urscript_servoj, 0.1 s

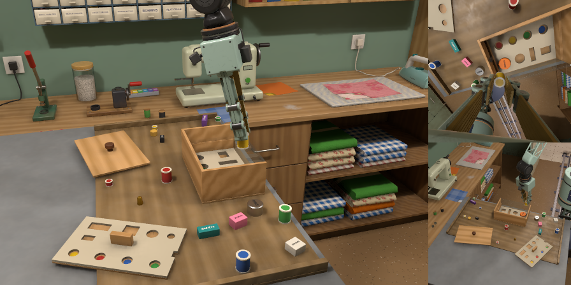R joints 38 36 113 -3 44 -9, 513 -398 198, -20 11 -97, -45 -89 -1, 29. Torso joints 238. Camera 826 510 622, -23 -87 -44, -97 26 0
servoj([0.6713, 0.6264, 1.9678, -0.0478, 0.7734, -0.1633])
rq_move(212)
set_torso([0.238])

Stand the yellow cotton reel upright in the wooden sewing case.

servoj([0.6500, 0.6977, 1.8491, -0.1293, 0.7900, -0.3584])
rq_move(217)
